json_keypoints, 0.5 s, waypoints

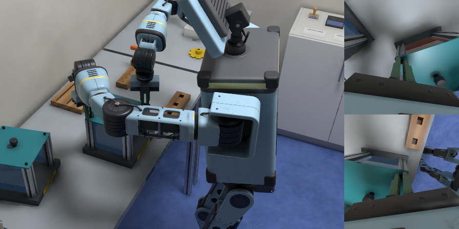R 343 -97 186, 0 -1 -100, -98 -21 1, 8. L 532 26 186, 0 0 -100, -70 -71 -1, 8. Base. Camera -10 1374 1325, 13 -77 -62, -98 -19 3
{"right": {"points": [343.1, -96.3, 306.4, 356.4, -94.0, 186.4, 328.6, -99.9, 186.5]}, "left": {"points": [531.3, 25.8, 306.1, 521.8, 16.3, 186.0, 541.7, 36.5, 186.1]}, "base": [0.0, 0.0, 0.000]}

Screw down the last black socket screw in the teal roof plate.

{"right": {"points": [343.1, -96.6, 306.8, 363.4, -92.7, 186.7, 321.9, -101.3, 186.9]}, "left": {"points": [531.4, 26.0, 306.1, 516.6, 10.9, 186.0, 547.0, 41.9, 186.2]}, "base": [0.0, -0.2, 0.000]}
